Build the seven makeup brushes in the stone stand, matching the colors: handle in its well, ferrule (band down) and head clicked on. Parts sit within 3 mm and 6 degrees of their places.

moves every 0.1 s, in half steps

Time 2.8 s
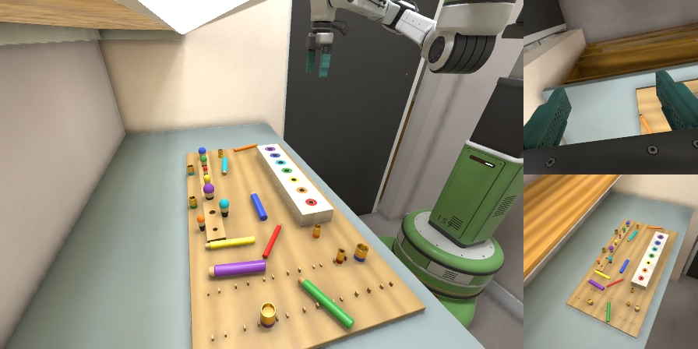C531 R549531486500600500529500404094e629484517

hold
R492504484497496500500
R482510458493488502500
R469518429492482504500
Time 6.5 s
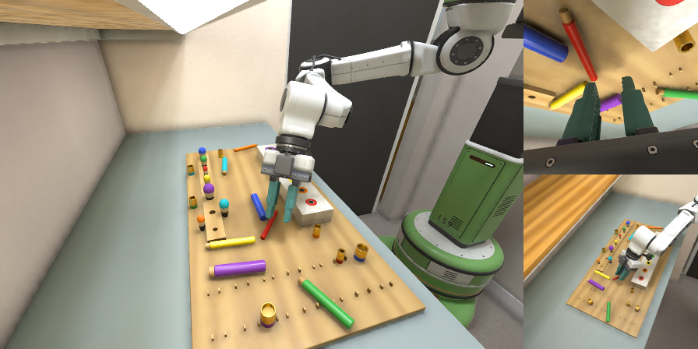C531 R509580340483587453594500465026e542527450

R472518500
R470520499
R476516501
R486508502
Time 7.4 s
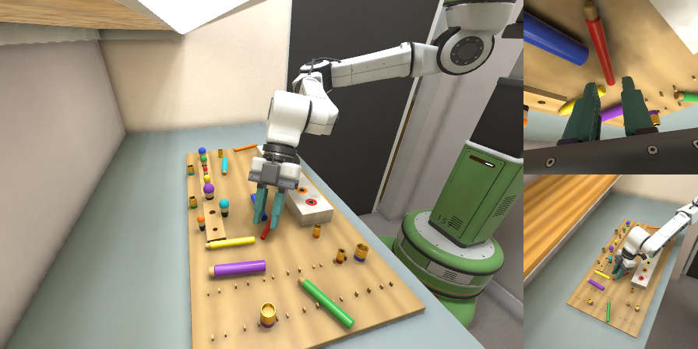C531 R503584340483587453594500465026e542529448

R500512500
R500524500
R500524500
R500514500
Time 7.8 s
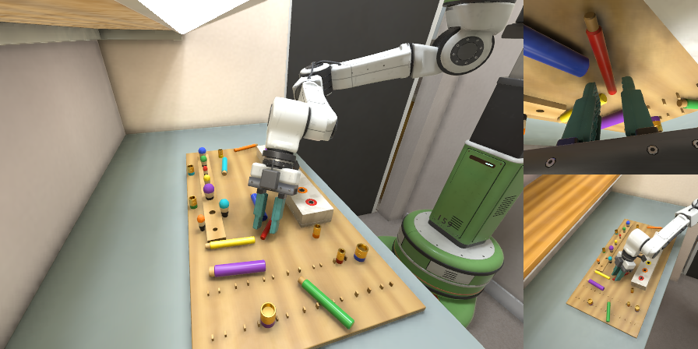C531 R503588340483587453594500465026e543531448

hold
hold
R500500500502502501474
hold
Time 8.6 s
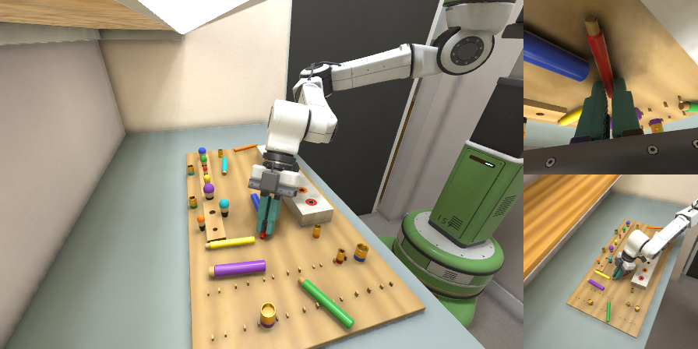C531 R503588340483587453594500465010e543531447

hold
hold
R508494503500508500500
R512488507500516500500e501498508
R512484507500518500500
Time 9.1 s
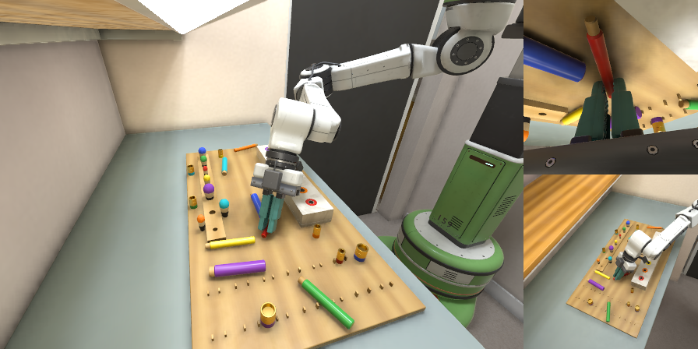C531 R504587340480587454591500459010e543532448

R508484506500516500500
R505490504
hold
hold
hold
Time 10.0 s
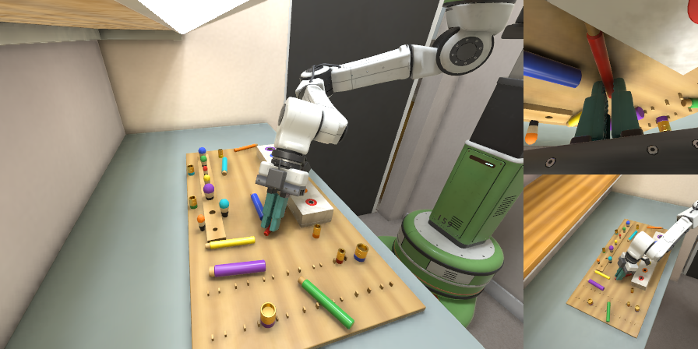C531 R505588341477587456588500453010e544533449

R500506500
hold
hold
hold
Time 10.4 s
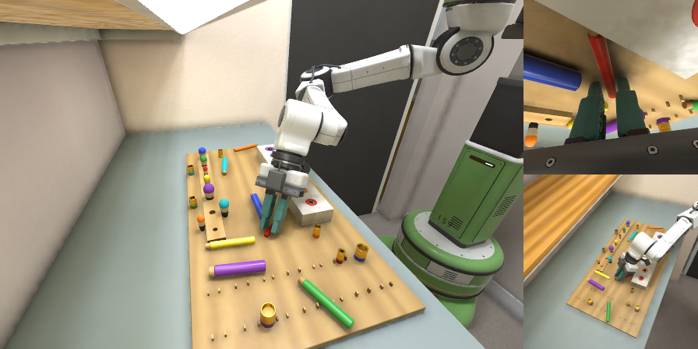C531 R505588341477587456588500453020e544534449

hold
hold
hold
R512488507
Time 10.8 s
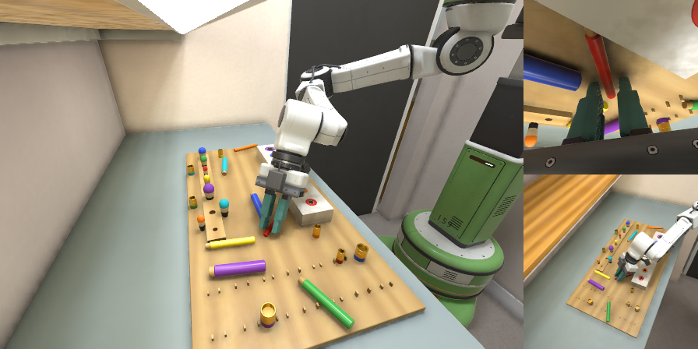C531 R505588341477587456588500453020e544534449

R523476516
R526474528
R524480537e510488542
R513490538e510488539
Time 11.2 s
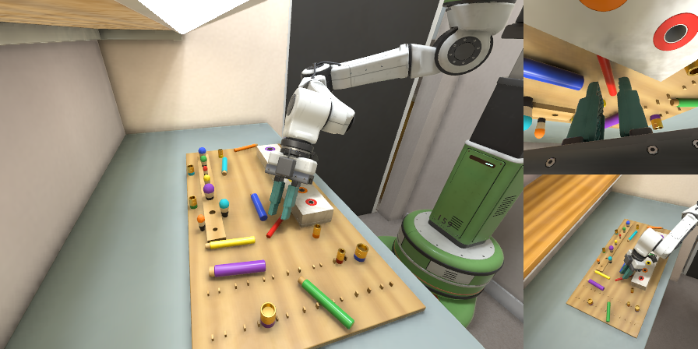C531 R510584348477587456588500453020e545532456

R504498531
R499504517
hold
hold
hold
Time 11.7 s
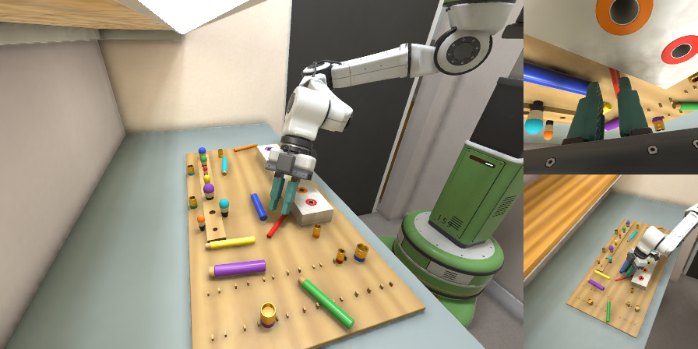C531 R510584351477587456588500453020e547531459

R502498494
R502498488500502500500
R503498487
R503500490500502500500
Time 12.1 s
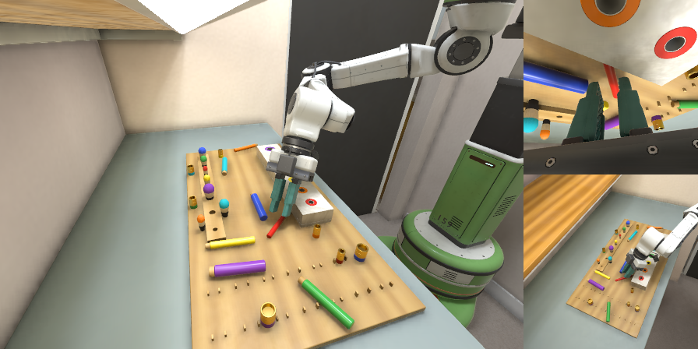C531 R511584349476587456588500452020e546532458

hold
hold
hold
R500492500508500496500
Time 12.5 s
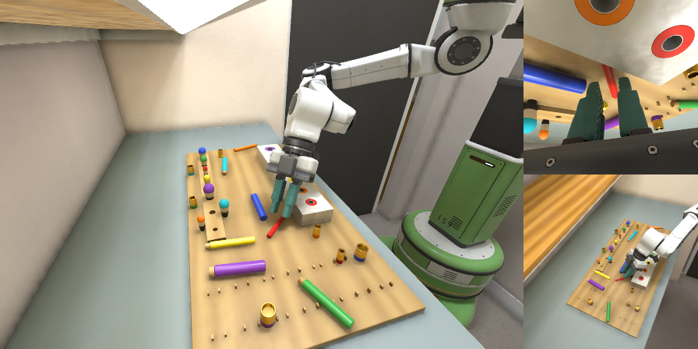C531 R511584348476587456588500452020e546532457

R498484499516500492500
R498484496523500487500
R498490496529500482506
R497494495532500482500
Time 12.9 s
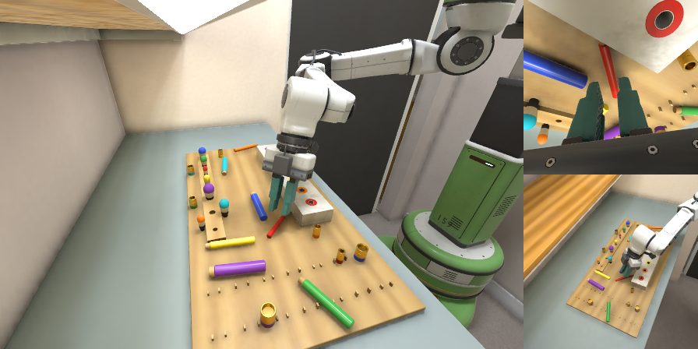C531 R510581348486595474588500452020e541523448

R497496495534500483500
R497498495532500482500
R495500493532500482500
R495502493532500482500e493470413
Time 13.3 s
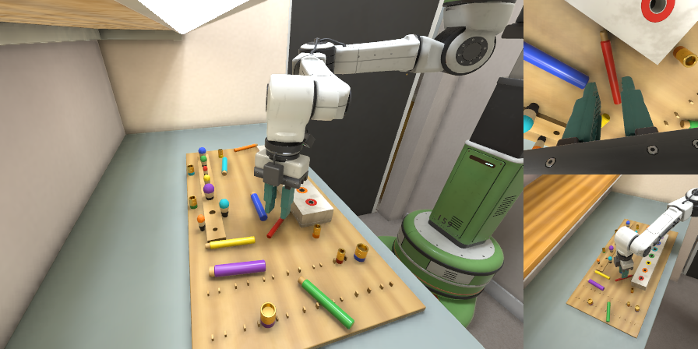C531 R509581347497600494588500452026e538515432

R497502495532500482500
R497500495532500482500
R498500493534500483500
R498502493532500485500
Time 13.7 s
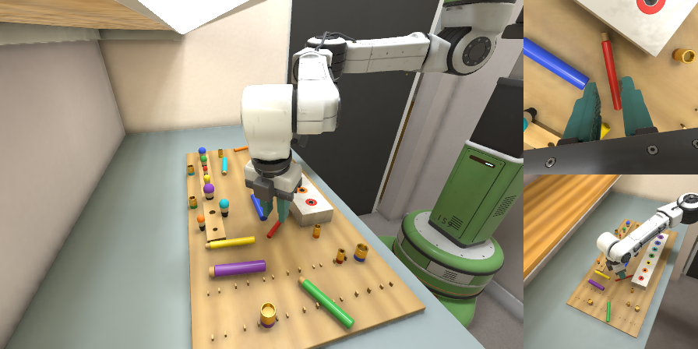C531 R509582345511597520588500452026e538512412

R499502494531500484500
R498504496530500485500
R499504494527500486500
R499508494522500489500
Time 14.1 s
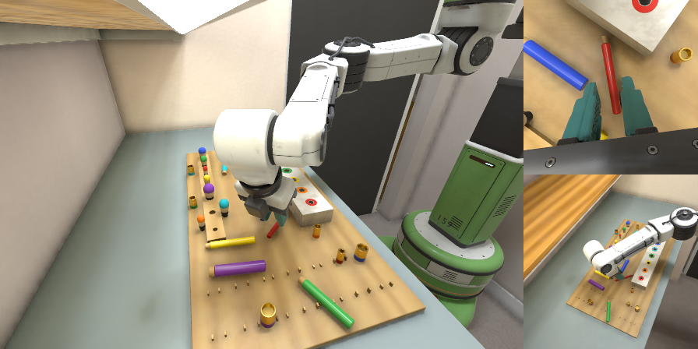C531 R508583344522589539588500452026e544514392

R500510497513500493500
R500506500508500496500
hold
hold
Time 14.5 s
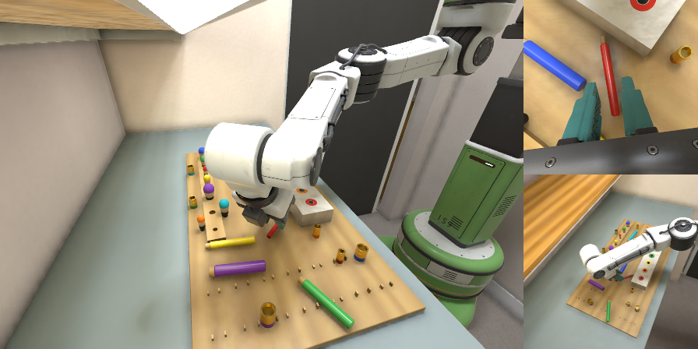C531 R508584344525586544588500452026e549517382

hold
R499492502492500507500
R500486503484500510500
R501486506474500513500e456468600
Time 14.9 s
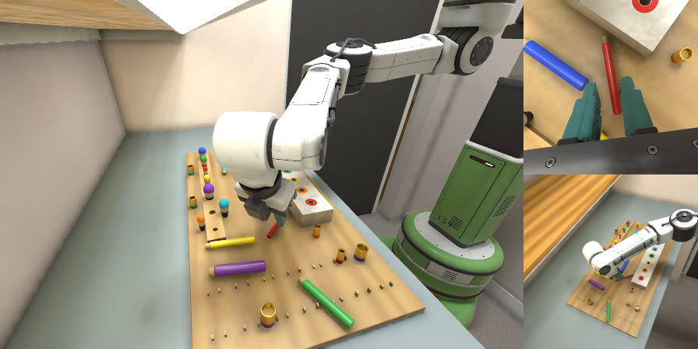C531 R508582344520591537588501452026e545515390

R503492502469500516494
R506496505468500518500
R506498505468500518500
R506500505468500515500
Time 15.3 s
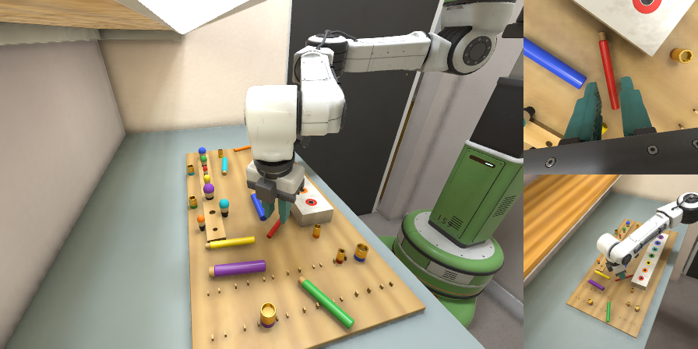C531 R509582345507599515588501452020e539511412

R505502507468500515500
R505504507466500517500
R505502504468500518500e501512582
R503500505468500518500
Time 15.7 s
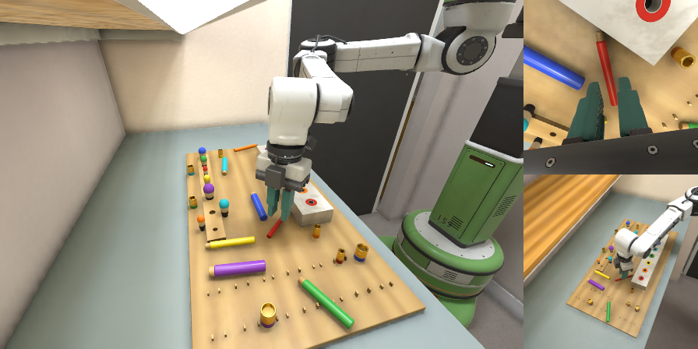C531 R510582346495600492588501452020e538513431

R503502505468500518500
R504502508466500517500
R502500507469500516500
R499502507472500516500
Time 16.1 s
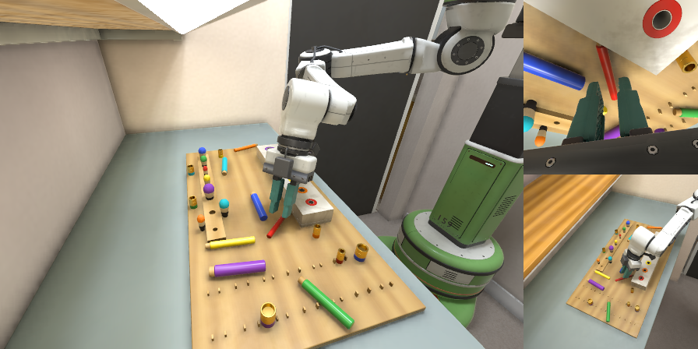C531 R511582347483594469588500452020e541520447

R501504506473500514500
R501506506478500511500
R500506503485500509500e516526531
R502504501492500504500
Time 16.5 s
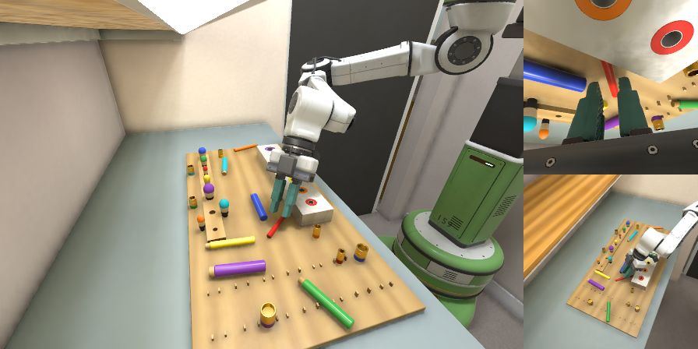C531 R511584348476587457588500452020e545528457

hold
R500500500500500500500
hold
hold
R500514500
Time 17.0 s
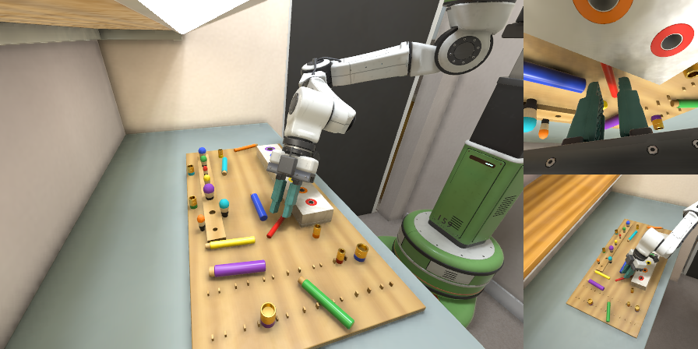C531 R511584348476587456588500452020e545529457

R500526500
R500524500
R500514500
hold
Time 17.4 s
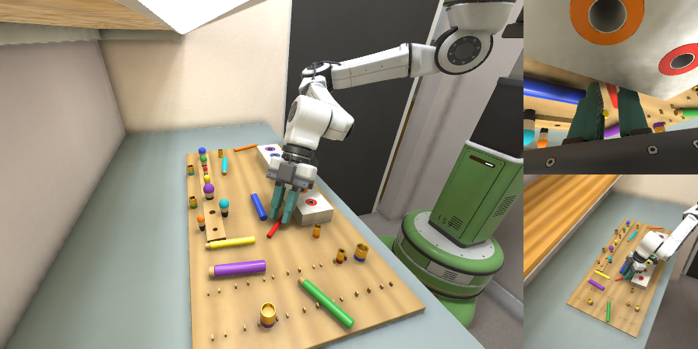C531 R511588348476587456588500452020e546532457

hold
hold
R502500501500500500480
hold
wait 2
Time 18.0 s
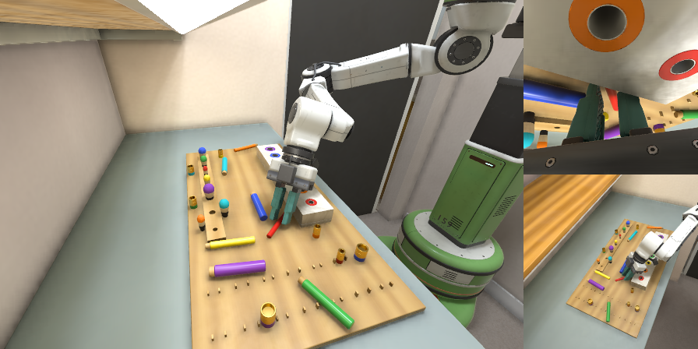C531 R511589348476587456588500452015e546532457

hold
hold
hold
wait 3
R497478500499504492500
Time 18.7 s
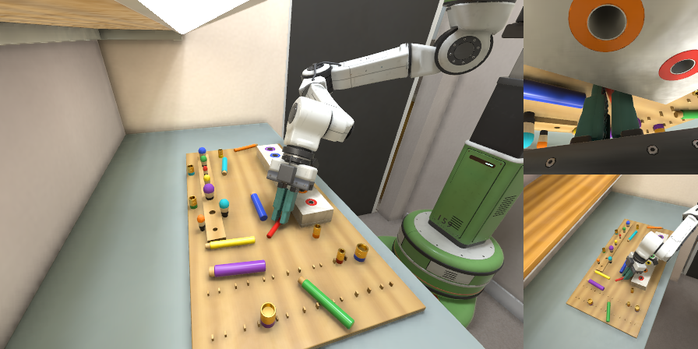C531 R511589348476587456587499452010e546532457

R494456501499508482500
R496446502501514473500e485452493
R499448504501516467500e486454492
R505454507502518466500e489464488
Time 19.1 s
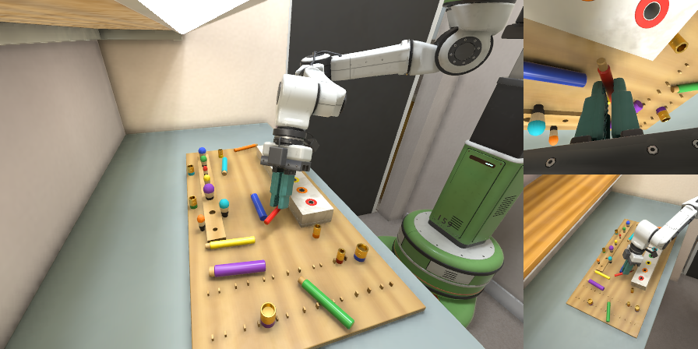C531 R510578349490590458580482443010e543524455

R507460508502518466500e492474488
R509470507505518465500e493480487
R511476509505518465500e493482487
R513480510505518465500e493482487
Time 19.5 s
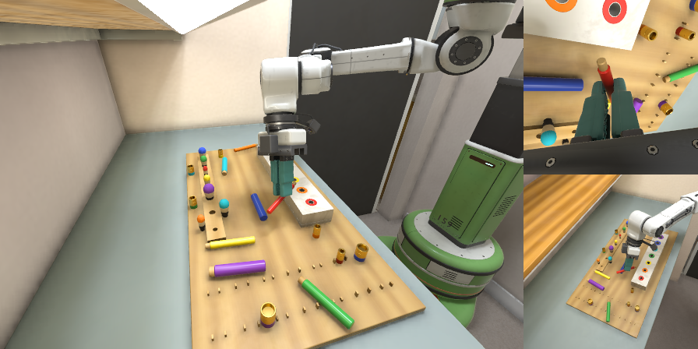C531 R512572351508592461565466432010e542519453

R513482510507518465500e494488485
R513484510509518466500e494490482
R515488510509518466500
R514488511509518466500
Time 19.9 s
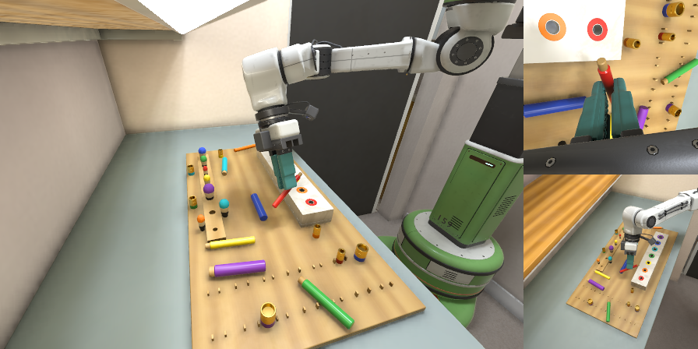C531 R515569353526590464545456422010e541517450

R515488510512518466500
R514490508513516467500
R515490507513516467500
R514490508513516467500
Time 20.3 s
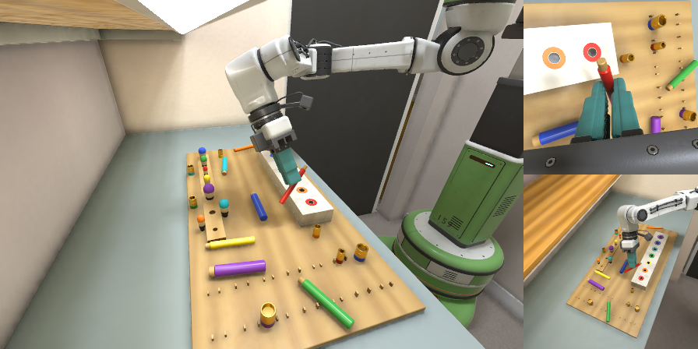C531 R518567355543585468524455414010e540517446

R515492507515516468500e495492478
R516494505516516467500e496492479
R516492505518516468500
R516494505518514468500
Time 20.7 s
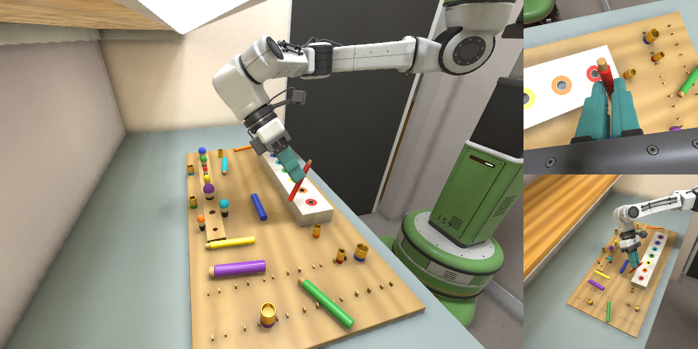C531 R521565356558576472504463407010e539516441

R516494505518514468500
R516496502519512469500
R517498501519512469500
R517500501522512469500
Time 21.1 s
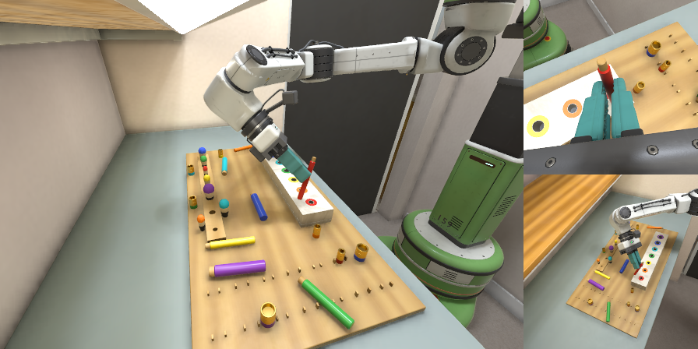C531 R525565356572565476488478403010e538517436

R516500502522512469500
R516502500520508472500
R514504501519508477500e497504472
R512508502515506481500
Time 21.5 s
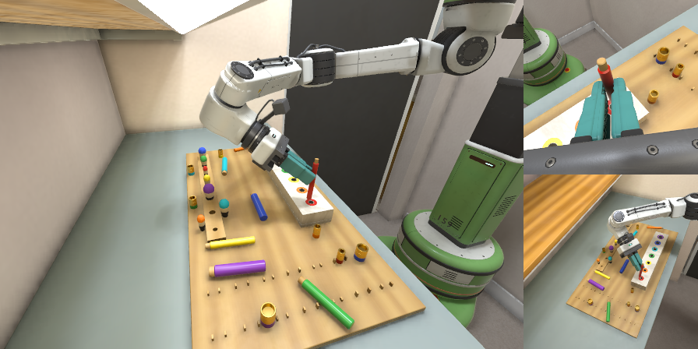C531 R528565357582553480479496402010e538519430

R507508501511504486500
hold
R503502500
hold
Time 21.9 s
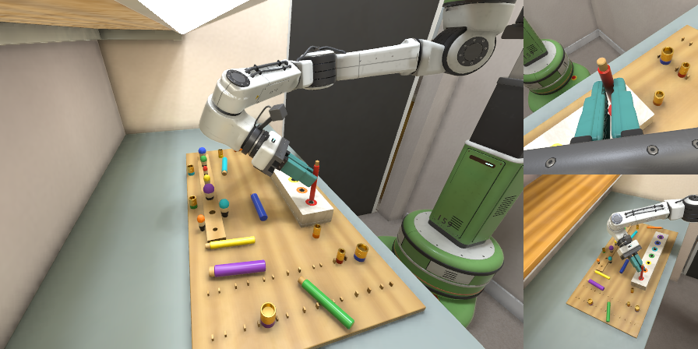C531 R529567357584550480477500403010e538520427

hold
R500504500
R500510500
R500514500
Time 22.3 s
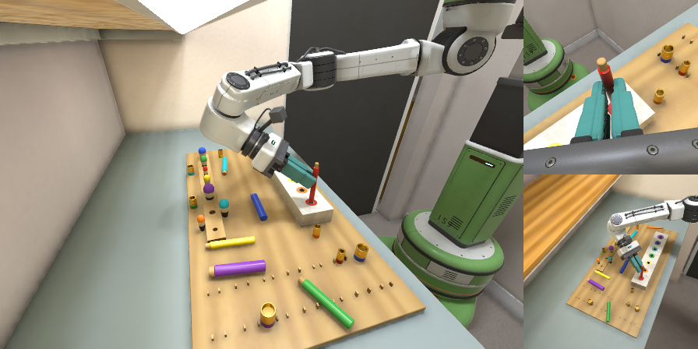C531 R529568357584550480477500403010e538521427

R500516500
R500522500
R500528500
R500528500
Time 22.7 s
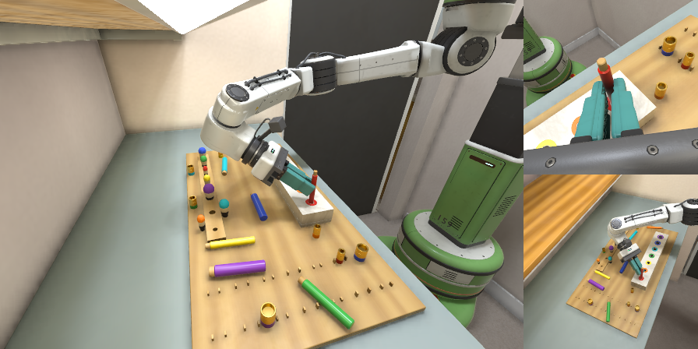C531 R528573357584550480477500403010e539524426

R500522500
R500512500
R500504500500500500500
hold
hold
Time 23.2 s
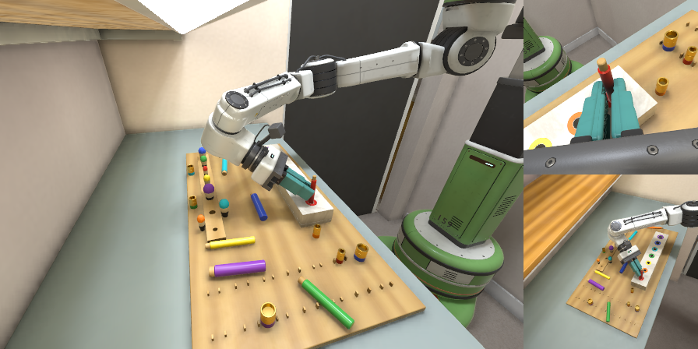C531 R528575357585550480477500403010e539525425

R500500500500500500510
hold
hold
hold
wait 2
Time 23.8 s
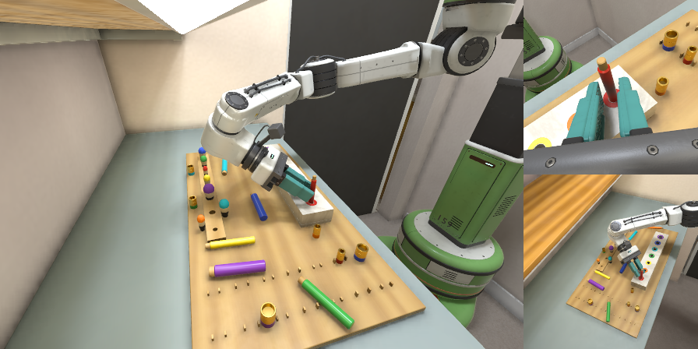C531 R528576357585550480477500403020e539526425

hold
hold
R486490512497500508500
R469482523493498518500
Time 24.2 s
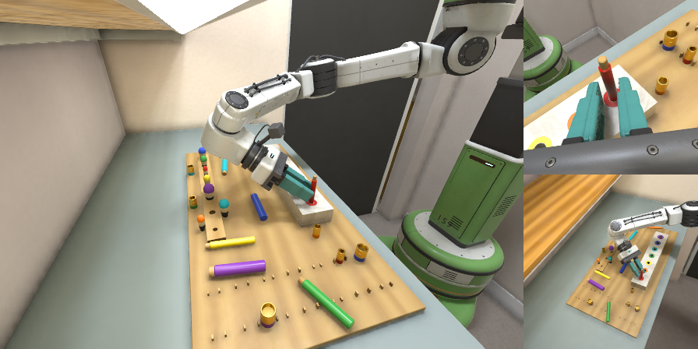C531 R527575357584551480478499403020e539525426

R459478542489496527500e494464543
R459482554488494531508
R459486567488494534500
R462490570487492536500
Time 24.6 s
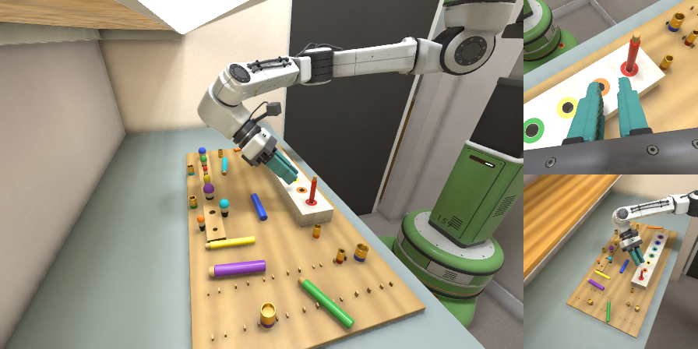C531 R519571368572566478483486402020e539518438

R465492572487490536500
R467494573488490534500e518480581
R469496575491492534500e522476581
R470496576491490534500
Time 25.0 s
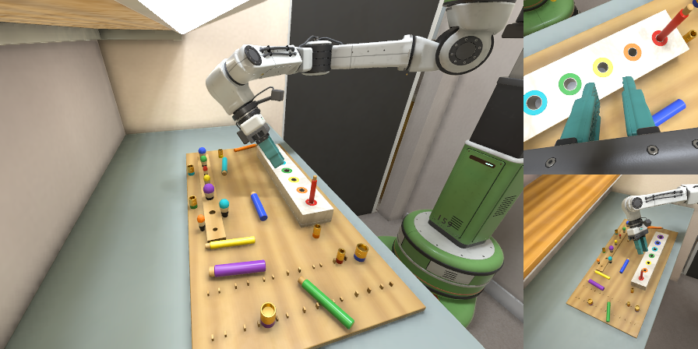C531 R511570384554580476494475403028e542514456

R472498577493490535500
R472498577493490535500
R472500577493488535500
R471502574493488535500e541496571
